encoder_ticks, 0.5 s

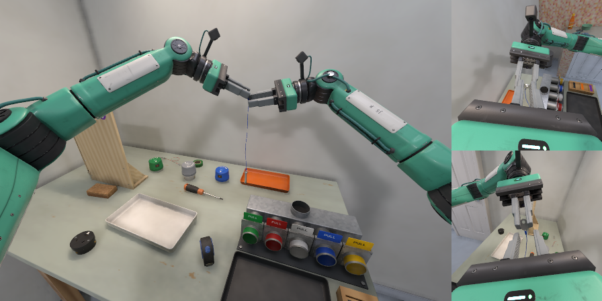R joints 93 30 -65 71 -41 59 -67, 714 -35 460, 7 98 -20, 96 -1 29, 30. L joints 109 25 -82 68 139 -59 -59, 705 -13 485, 13 -89 -44, -96 0 -29, 13. Torso joints 556. Base. Head 4 27. Camera 148 6 577, 89 6 -46, 7 -100 0
3106,2391,1314,2855,1578,2714,1291,30,3293,2337,1114,2818,3627,1376,1381,13,556,0,0,2048,2094,2356

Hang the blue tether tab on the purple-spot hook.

3106,2401,1318,2858,1581,2722,1290,30,3310,2362,1096,2823,3618,1346,1428,0,557,0,0,2048,2094,2356
